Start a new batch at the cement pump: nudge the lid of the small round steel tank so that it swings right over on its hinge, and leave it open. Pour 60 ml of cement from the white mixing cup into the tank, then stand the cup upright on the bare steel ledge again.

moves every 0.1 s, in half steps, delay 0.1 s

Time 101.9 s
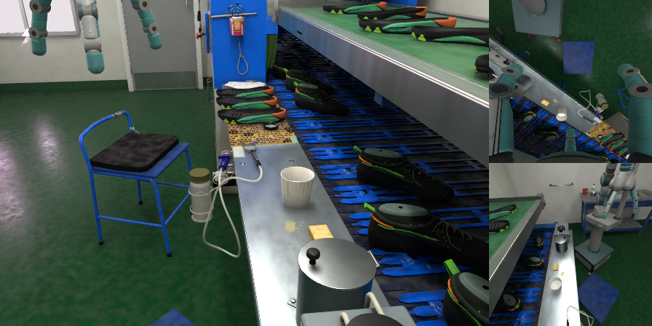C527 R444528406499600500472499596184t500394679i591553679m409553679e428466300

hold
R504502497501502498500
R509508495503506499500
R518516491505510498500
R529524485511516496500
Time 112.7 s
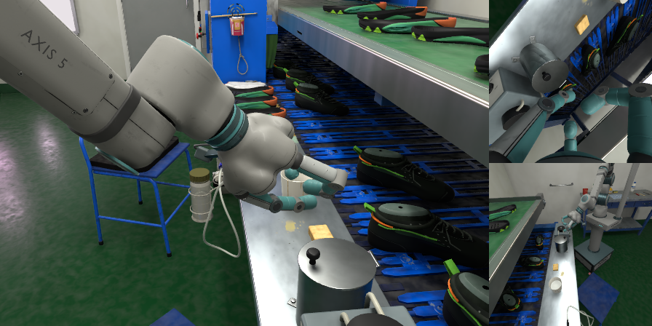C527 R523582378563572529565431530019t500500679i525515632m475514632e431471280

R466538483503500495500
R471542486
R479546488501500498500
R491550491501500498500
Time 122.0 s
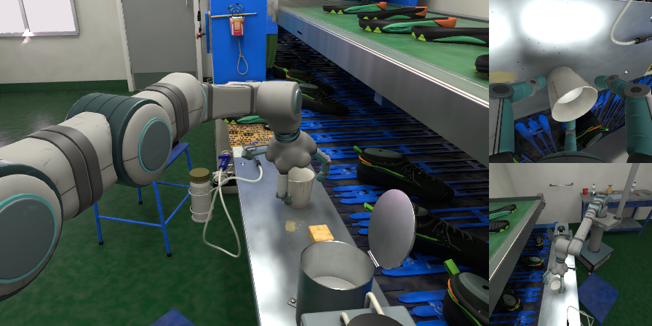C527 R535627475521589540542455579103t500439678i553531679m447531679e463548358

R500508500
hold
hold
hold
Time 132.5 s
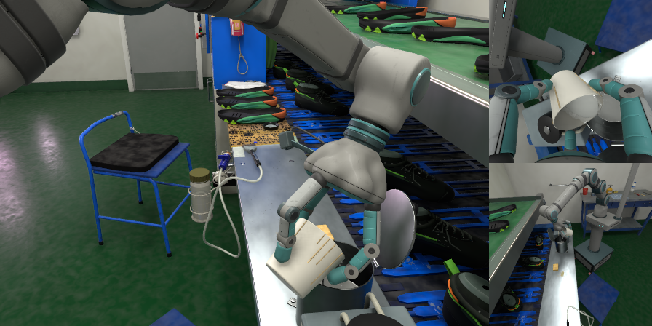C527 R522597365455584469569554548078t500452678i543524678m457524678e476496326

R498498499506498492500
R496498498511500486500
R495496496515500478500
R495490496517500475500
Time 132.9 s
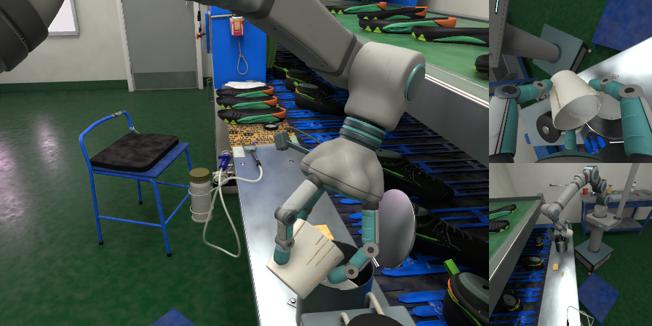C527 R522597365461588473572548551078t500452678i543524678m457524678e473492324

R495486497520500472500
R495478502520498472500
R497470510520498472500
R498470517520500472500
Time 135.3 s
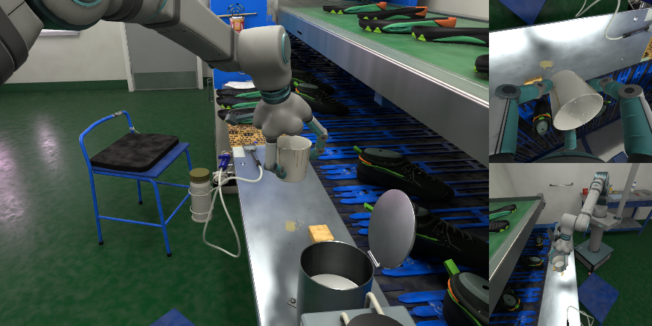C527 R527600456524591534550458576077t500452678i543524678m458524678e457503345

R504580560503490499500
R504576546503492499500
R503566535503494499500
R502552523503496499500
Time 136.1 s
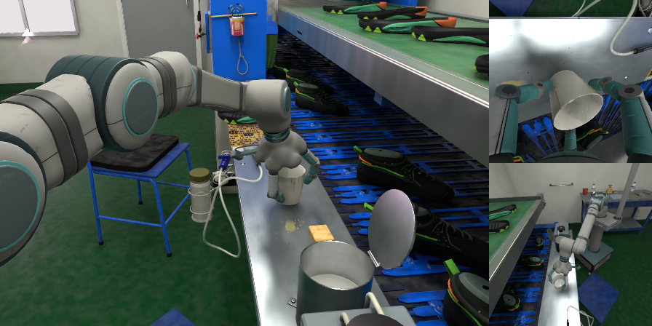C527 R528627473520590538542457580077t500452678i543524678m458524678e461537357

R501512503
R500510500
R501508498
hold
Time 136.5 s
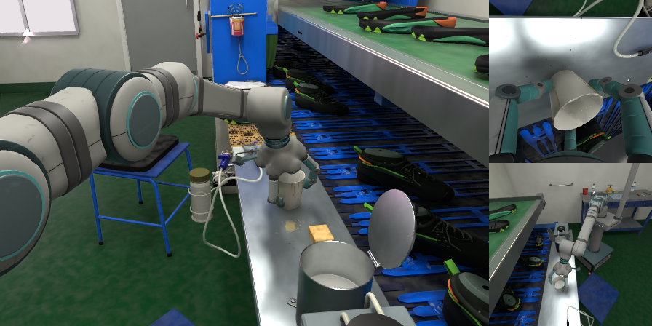C527 R528630473520590538542457580077t500452678i543524678m458524678e461540358

R500500500
hold
hold
Rt500508498i489494497m510494497
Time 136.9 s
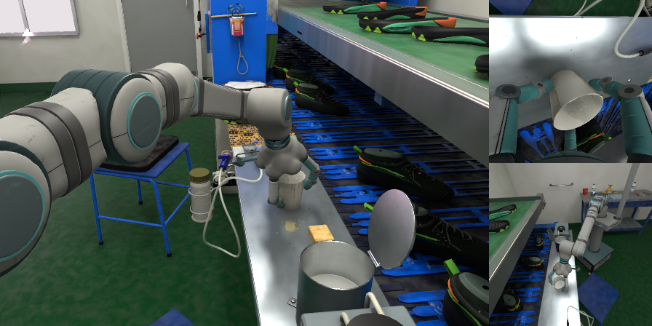C527 R529630474520590538542457580077t500452678i543524678m458524678e461540358

R500498500t500499500i499500500m501500500
R500496500t500498500i502501500m498501500
R500494500t500496500i503502500m497502500
R500490500t500490500i508505500m492505500
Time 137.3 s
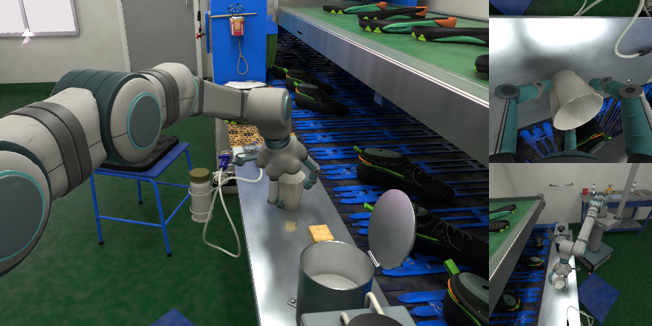C527 R528630474520590538542457580081t500450679i544525679m456525679e461540358

R498486499t500478500i521512500m481512500
R499478497t500476500i522513500m479513500
R499466497i515509500m485509500
R498452495501500498500
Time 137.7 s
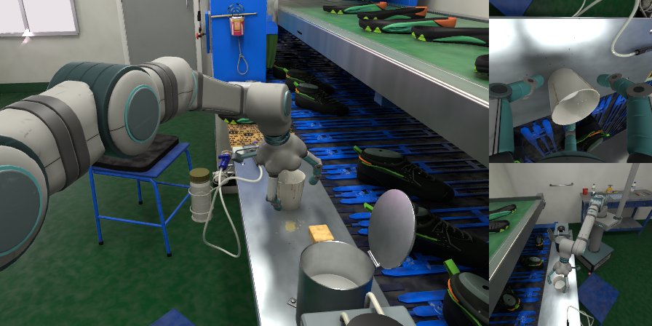C527 R528627473520590538542457580122t500429679i562535679m439535679e461537357

R494442490
R491434482503500499500
R487430476505500498500
R484438470504500497500
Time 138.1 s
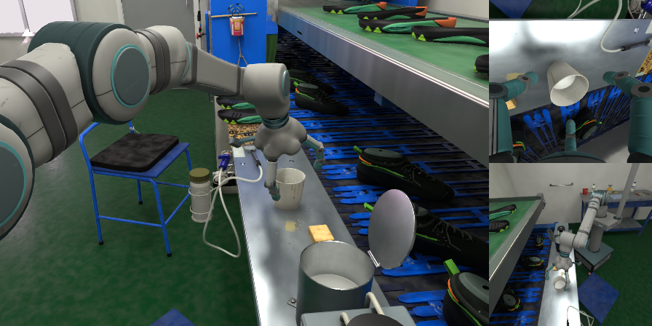C527 R527615471521589540541455579136t500422679i568539679m433539679e459524354

R482450469504500497500
R485462471504500497500
R489472477503500499500
R493482483503500499500
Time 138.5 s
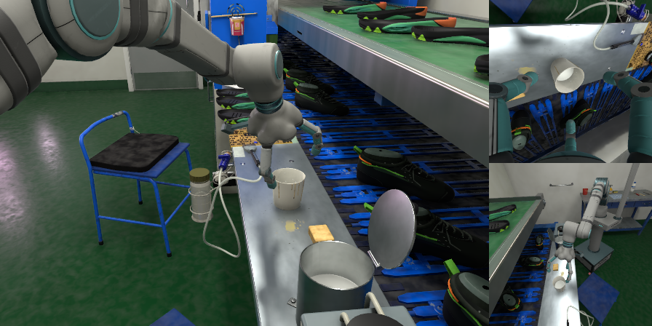C527 R524603465523587543540451577136t500422679i568539679m433539679e456507347

R494490488
hold
hold
hold
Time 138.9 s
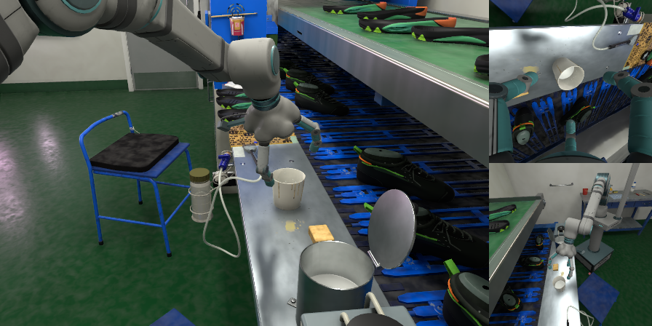C527 R522600462524586544540450577136t500422679i568539679m433539679e455502344

hold
hold
hold
hold
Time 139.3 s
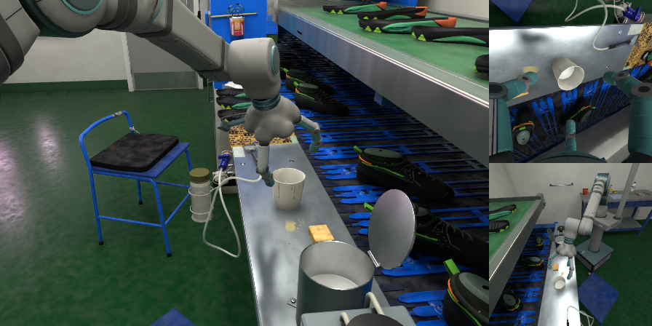C527 R522600462524587544540450577136t500422679i568539679m433539679e455503344

hold
hold
hold
hold
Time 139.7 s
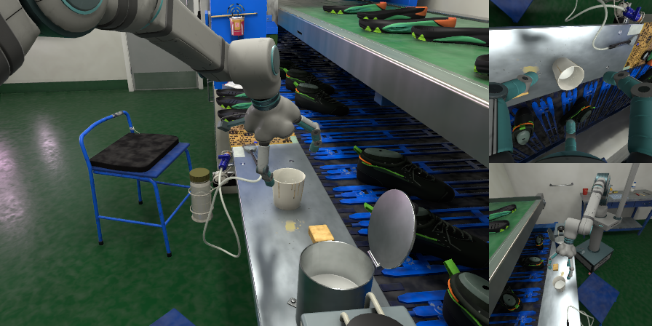C527 R522600462524587544540450577136t500422679i568539679m433539679e455503344

hold
hold
hold
hold
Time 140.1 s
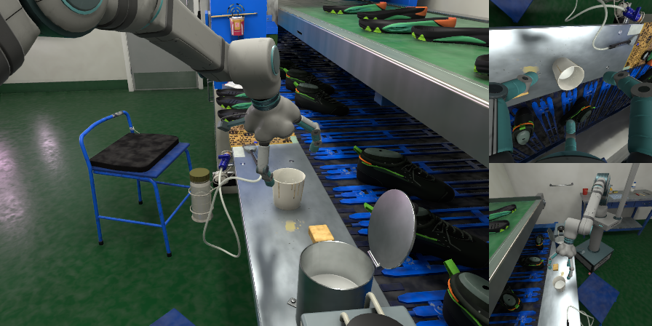C527 R522600462524587544540450577136t500422679i568539679m433539679e455503344

done
